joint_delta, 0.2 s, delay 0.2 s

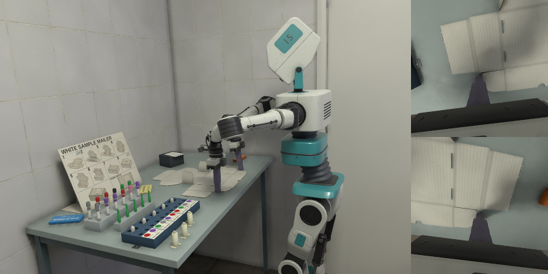R joints 91 16 -108 90 98 -76 65, 417 -49 14, -13 -3 -99, 11 -99 2, 0. L joints 92 68 -110 119 81 -74 59, 373 312 16, 0 2 -100, 11 -99 -2, 0. Torso joints 389. Base. Camera -352 1555 559, 52 -83 -19, -85 -52 -6

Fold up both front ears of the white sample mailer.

R491497499494497512495500 L529492522514536471511500 T503 B500500500
